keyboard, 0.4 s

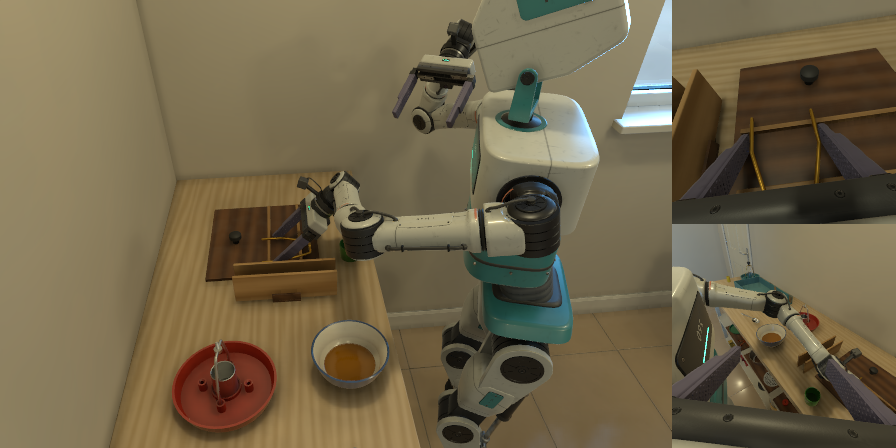R 205 537 1118, -45 50 -74, -82 10 56, 128. L -155 899 1067, -69 72 -7, -10 0 99, 101. Base. Camera 930, 0 61 79, 100 0 0

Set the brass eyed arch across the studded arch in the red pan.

L> r40 x10
